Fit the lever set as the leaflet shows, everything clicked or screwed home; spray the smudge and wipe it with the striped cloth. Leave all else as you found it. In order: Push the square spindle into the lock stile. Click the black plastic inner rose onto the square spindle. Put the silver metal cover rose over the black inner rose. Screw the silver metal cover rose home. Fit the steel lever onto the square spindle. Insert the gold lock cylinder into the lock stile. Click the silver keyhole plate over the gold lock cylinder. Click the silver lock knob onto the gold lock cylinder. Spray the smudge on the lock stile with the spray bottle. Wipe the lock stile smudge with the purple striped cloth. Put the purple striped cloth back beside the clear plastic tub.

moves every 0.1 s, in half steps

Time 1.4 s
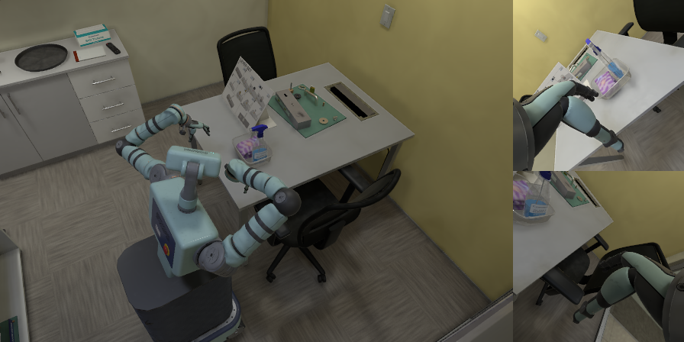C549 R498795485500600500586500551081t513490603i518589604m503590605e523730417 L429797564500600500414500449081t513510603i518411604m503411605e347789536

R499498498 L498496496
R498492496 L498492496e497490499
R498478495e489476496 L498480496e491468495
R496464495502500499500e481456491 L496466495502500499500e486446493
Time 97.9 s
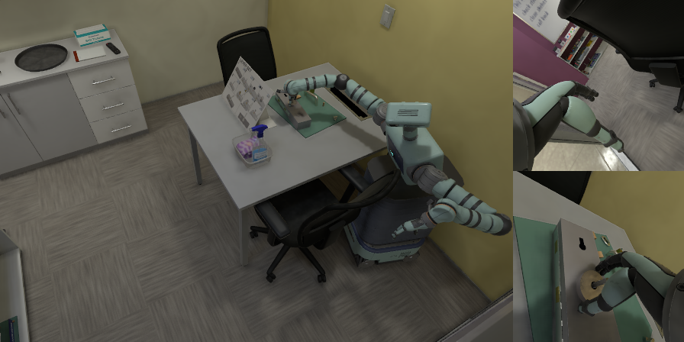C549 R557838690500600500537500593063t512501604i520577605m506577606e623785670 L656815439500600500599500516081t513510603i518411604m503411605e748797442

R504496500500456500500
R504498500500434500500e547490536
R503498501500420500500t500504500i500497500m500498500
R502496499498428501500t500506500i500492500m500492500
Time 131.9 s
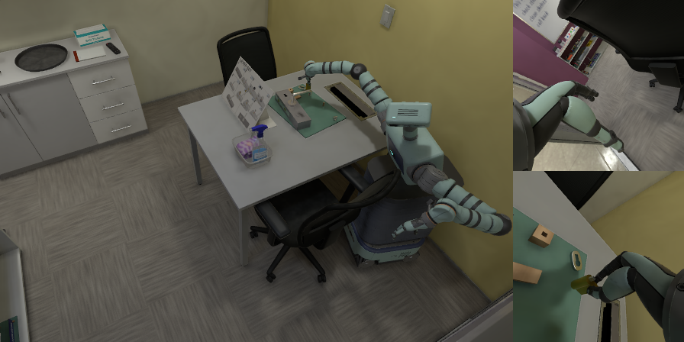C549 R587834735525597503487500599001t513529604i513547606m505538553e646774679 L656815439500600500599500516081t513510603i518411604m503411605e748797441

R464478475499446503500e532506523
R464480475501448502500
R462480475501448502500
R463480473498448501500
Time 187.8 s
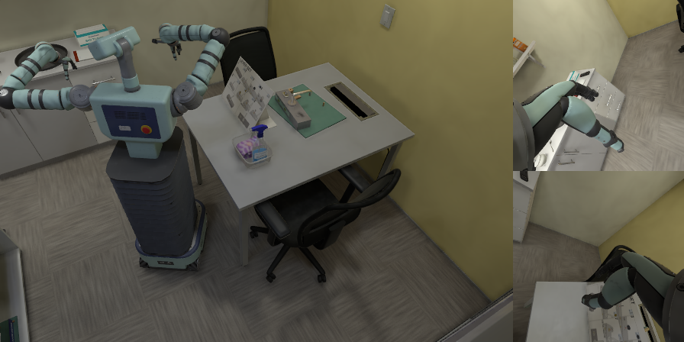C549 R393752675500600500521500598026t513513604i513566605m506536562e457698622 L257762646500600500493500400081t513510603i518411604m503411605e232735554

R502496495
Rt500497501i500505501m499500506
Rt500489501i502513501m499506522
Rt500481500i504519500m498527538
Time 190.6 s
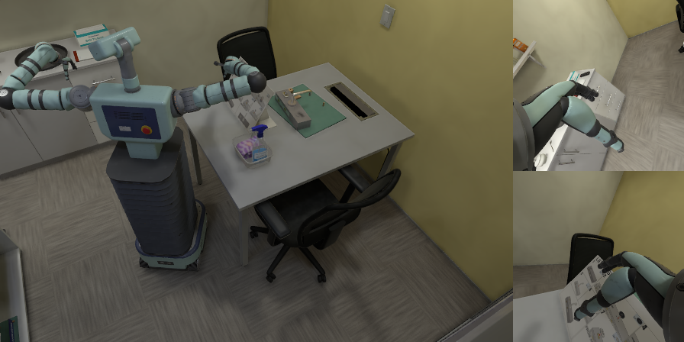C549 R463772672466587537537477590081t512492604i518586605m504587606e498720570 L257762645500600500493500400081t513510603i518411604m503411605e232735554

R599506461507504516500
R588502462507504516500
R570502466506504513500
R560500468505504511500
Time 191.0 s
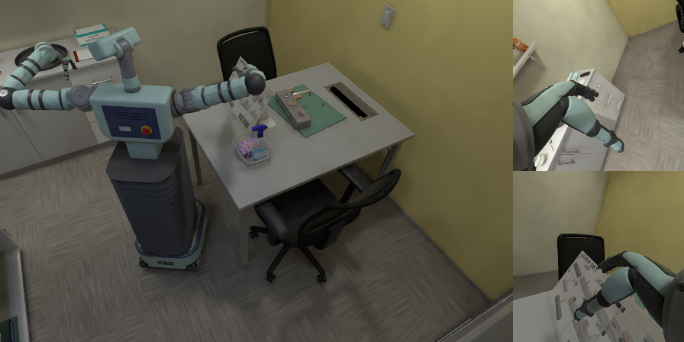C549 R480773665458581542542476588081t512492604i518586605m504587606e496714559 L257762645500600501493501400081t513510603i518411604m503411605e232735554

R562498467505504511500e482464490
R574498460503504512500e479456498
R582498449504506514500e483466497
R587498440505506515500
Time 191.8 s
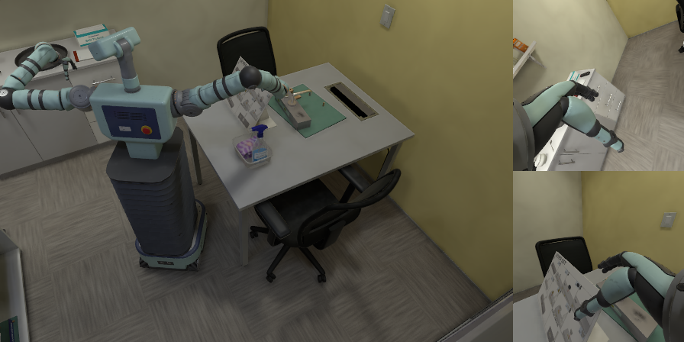C549 R517773641446567551554481582081t512492604i518586605m504587606e492705557 L257762645500600501493501400081t513510603i518411604m503411605e232735554

R572496426503508516500
R567496421503508516500
R564496418502508514500
R558498414502510514500
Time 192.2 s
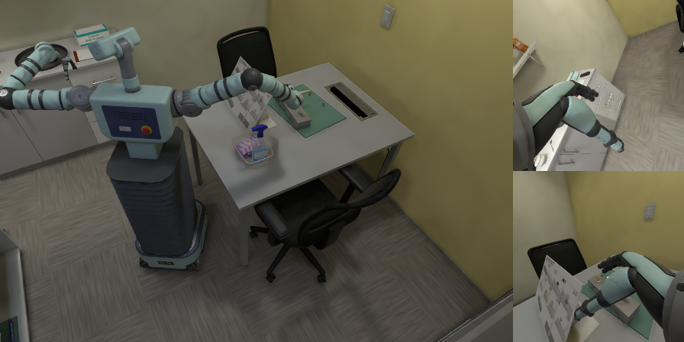C549 R531772626441560555560486579081t512492604i518586605m504587606e493707557 L257762645500600501493501400081t513510603i518411604m503411605e232735554

R552502411503510516500
R543506406503512516500
R532510402503514516500
R516518400503514516500
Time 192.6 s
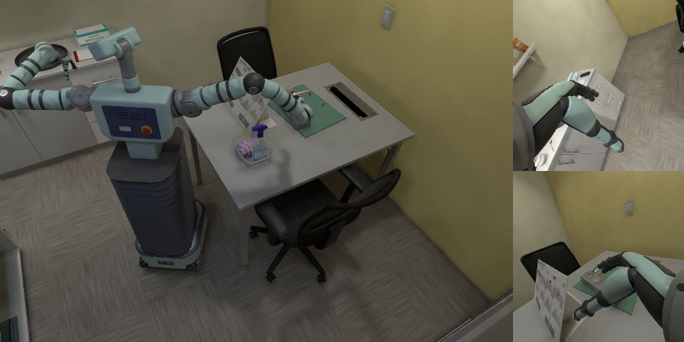C549 R542773603440550562569493572081t512492604i518586605m504587606e495712556 L258762645500600501493501400081t513510603i518411604m503411605e232735554

R499526402504516514500
R479536406504518514500
R463544414503520512500 L498498501
R446550426504520509500
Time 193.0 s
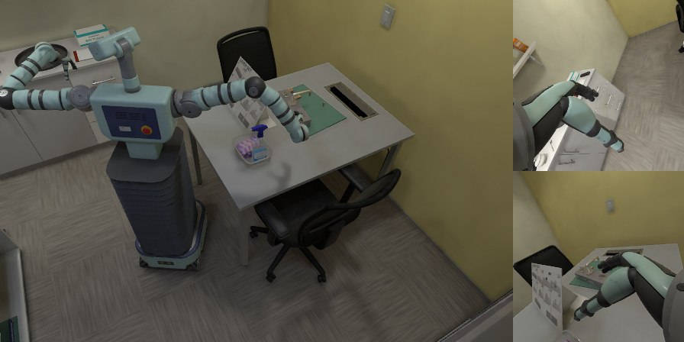C549 R540779584443543570577498564081t512492604i518586605m504587606e497716555 L258762645500600501493501400081t513510603i518411604m503411605e232735554

R432554438504518509500
R422558450503518507500
R418560460504518505500
R419558471504516505500
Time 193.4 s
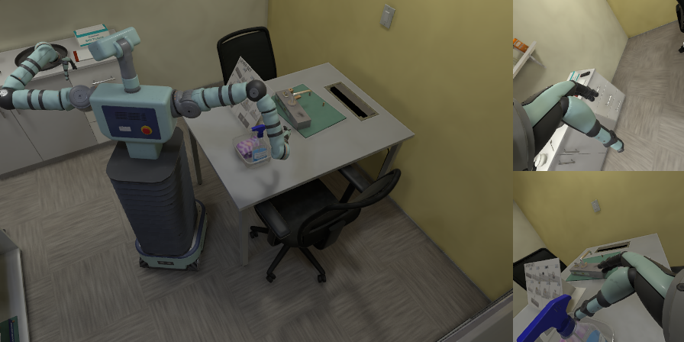C549 R524793570454537581587500549081t512492604i518586605m504587606e498720554 L257762645500600501493501400081t513510603i518411604m503411605e232735554

R424554478503514503500
R436542485503510501500
R450530492503506501500
R465522496501504502500
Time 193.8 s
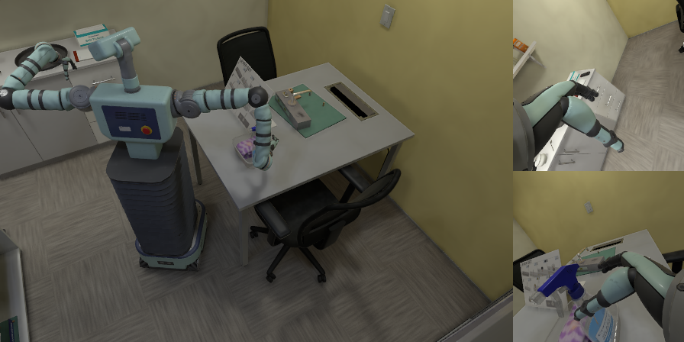C549 R510803567461535585591500541081t512492604i518586605m504587606e500728553 L257762645500600501493501400081t513510603i518411604m503411605e232735554

R477514497501504502500
R488506499
hold
hold
hold
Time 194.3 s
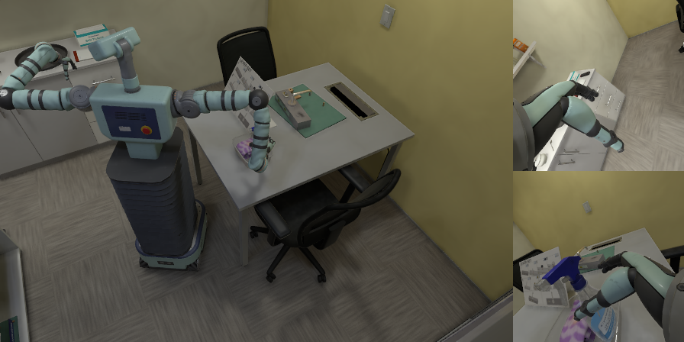C549 R507805566463534586592500540081t512492604i518586605m504587606e500730553 L257762645500600501493501400081t513510603i518411604m503411605e232735554

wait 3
R499498503
R500500504
hold
hold
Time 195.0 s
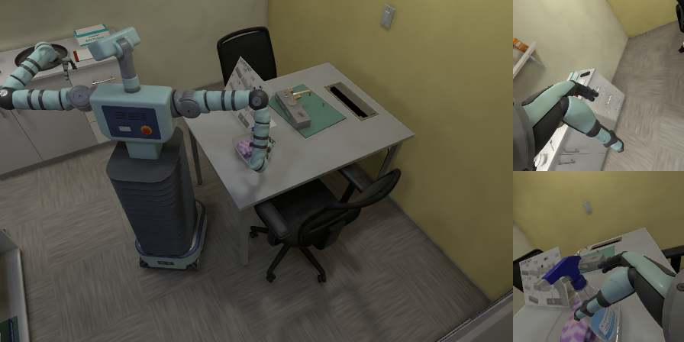C549 R507805567463534586592500540081t512492604i518586605m504587606e500730553 L257762645500600501493501400081t513510603i518411604m503411605e232735554

R489496525500498500500t500502500i500498500
R478496548t500503501
R478496552t500507502i500496501m500498500
R480496547500498500500t500501500i500499500m500501500
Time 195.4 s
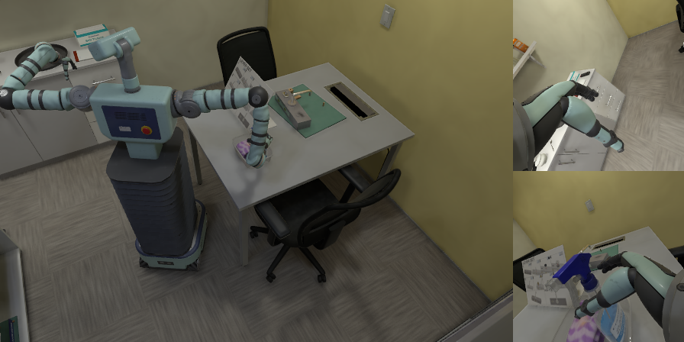C549 R504805573462534586592500540078t512494605i518584605m504587606e500727554 L257762645500600501493501400081t513510603i518411604m503411605e232735554

R483496536t500504501i500497501m500499500
R487498526t500507501i500495501m500498500
R495498513t500508501i500495501m500497500
hold
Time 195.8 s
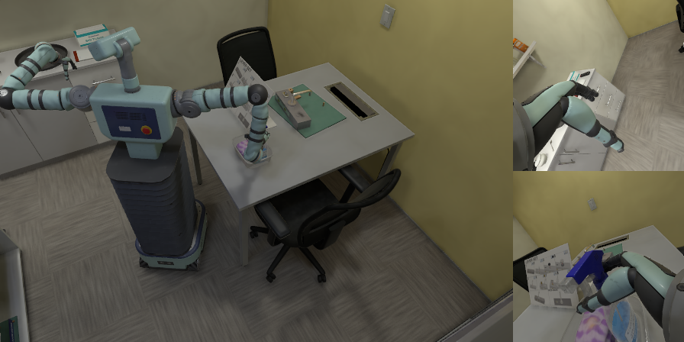C549 R501805581461534586591500541067t513502606i518579606m504585605e499725555 L257762645500600501493501400081t513510603i518411604m503411605e232735554

Rt500492498i500505499
Rm500498500
Rm500493500
Rm500489500
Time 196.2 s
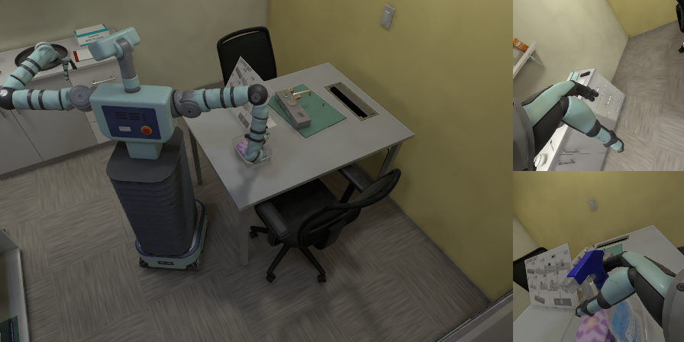C549 R501805581461534586591500541074t512496605i518584606m504582606e499725555 L257762645500600501493501400081t513510603i518411604m503411605e232735554

Rt500501500m500501500
Rt500507501i500496501m500502500
Rt500512502i500493501m500502500
Rt500511501i500493501m500498500
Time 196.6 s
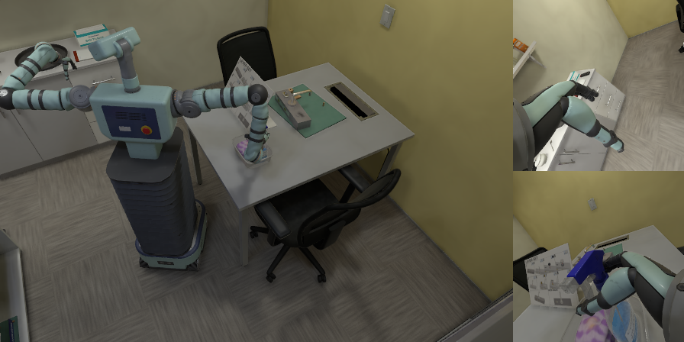C549 R501805581461534586591500541068t513500605i518581606m504580606e499725555 L257762645500600501493501400081t513510603i518411604m503411605e232735554

hold
Ri500497500
Rt500504500i500497500m500498500
Rt500505500i500497500
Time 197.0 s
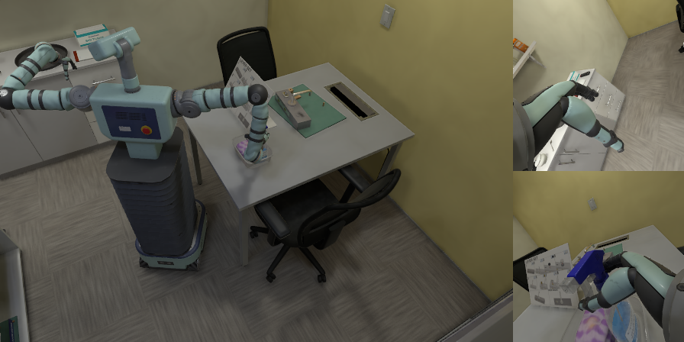C549 R501805581461534586591500541060t513505606i518577606m504578606e499725555 L257762645500600501493501400081t513510603i518411604m503411605e232735554

hold
Rm500498500
Rt500505500i500497500m500497500
hold
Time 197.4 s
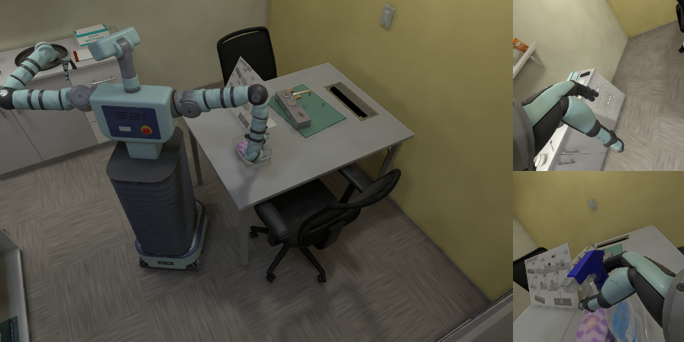C549 R501805581461534586591500541059t513505605i518576606m504578606e499725555 L257762645500600501493501400081t513510603i518411604m503411605e232735554

R500492500t500506500
R500466500
R500438500
R500420500t500505500i500497500m500497500
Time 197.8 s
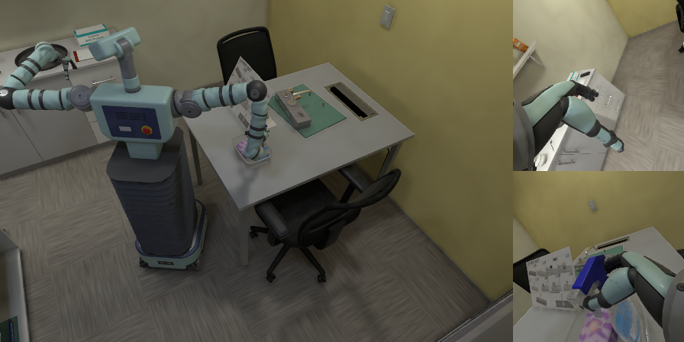C549 R501798581461534586591500541055t512508605i517575606m504576606e497718555 L258761645500600501493501400081t513510603i518411604m503411605e232735554

R504416500501504497500i501496500
R520434504503516492500t501505500
R535460510505526487500t500505499m500497499
R543478513506530484500t500506499
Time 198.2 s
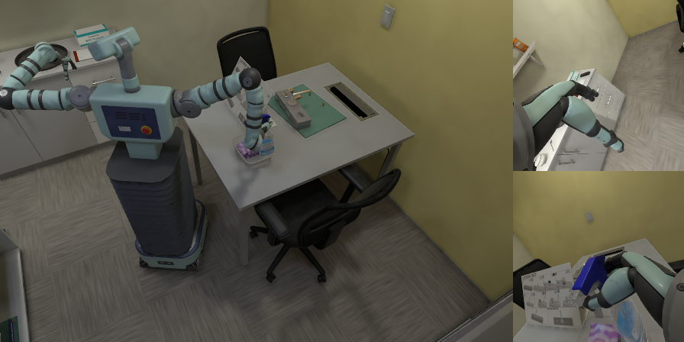C549 R504786582470535589594496533054t513508605i517574606m504575606e492705555 L257762645500600501493501400081t513510603i518411604m503411605e232735554

R546490514504532485500i501497500
R544496515504532485500t500508500i501495500m500496500
R543498513501532484500i501494500
R541500512501534484500m500496500
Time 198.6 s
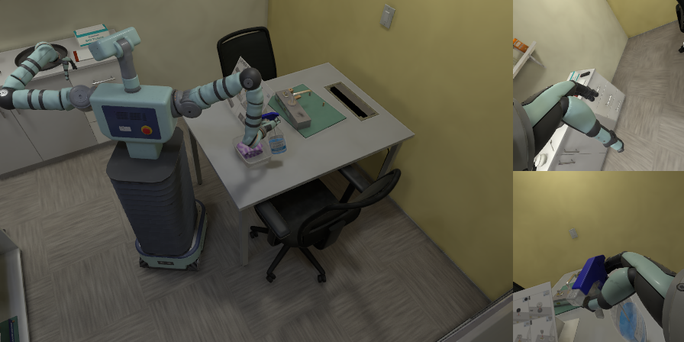C549 R515784585496534594598485510052t513508605i517573606m504573605e492705555 L258762645500600501493501400081t513510603i518411604m503411605e232735554

R542502514501534484500t499509499
R542504514499532483500
R542504514497532484500
R544504515495532485500
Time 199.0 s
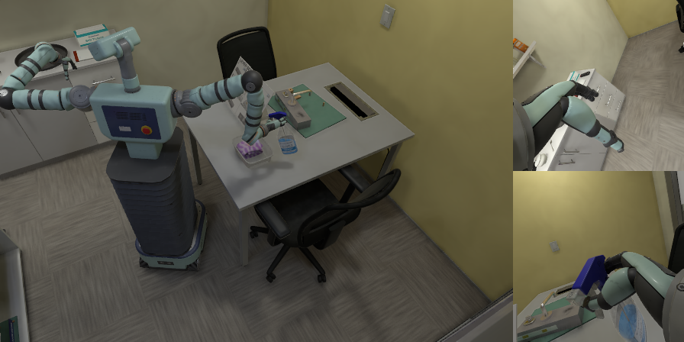C549 R527785588527532591594472482052t513508605i517572606m504573605e494709555 L257762645500600501493501400081t513510603i518411604m503411605e232735554

R542506516495532485500
R542506516495534485500
R542508516493534485500
R543508518493532485500
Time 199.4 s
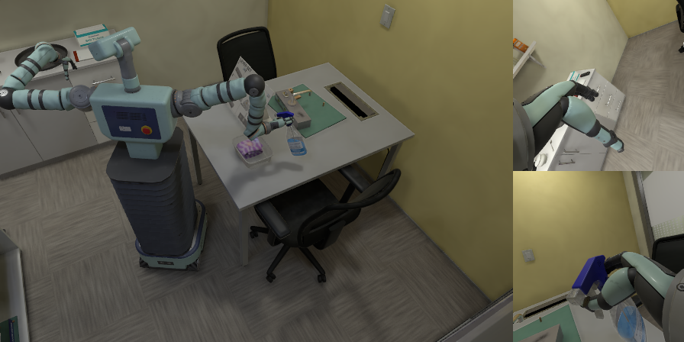C549 R538788591552531580584461461052t513508604i517572606m504572605e496714556 L258762645500600501493501400081t513510603i518411604m503411605e232735554

R543508518492532486500
R543508518491532484500
R543510518489532485500
R545510517488532488500
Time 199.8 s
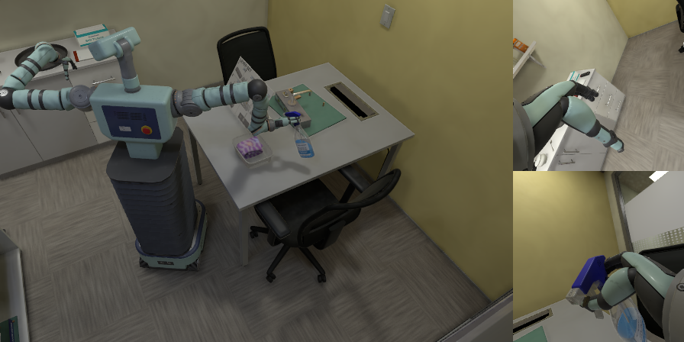C549 R549791595572530562567451445052t514508605i517572606m504572605e499723559 L258762645500600501493501400081t513510603i518411604m503411605e232735554

R545510517488532488500
R543510518488532488500t497509500
R543510518488534488500
R543512518487532491500
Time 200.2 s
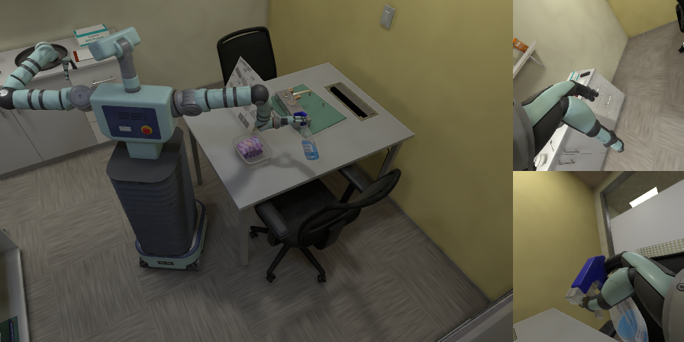C549 R560794598588527540548441435052t514508605i517572606m504572605e501733565 L258762645500600501493501400081t513510603i518411604m503411605e232735554

R546514519485532491500e503552540
R546512519485532491500
R544512519483532492500t496509499i502495500m499499500
R546512519483532492500
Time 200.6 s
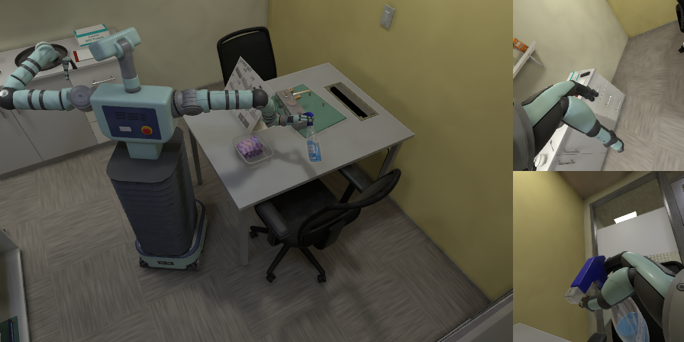C549 R570798601596525514528432432051t514508605i517572606m504571605e501746574 L258762645500600501493501400081t513510603i518411604m503411605e232735555

R546514519484530494500e482582543
R538516516485526496500e475584538
R528514509488520497500e472578535
R514508502493510499500t495508500
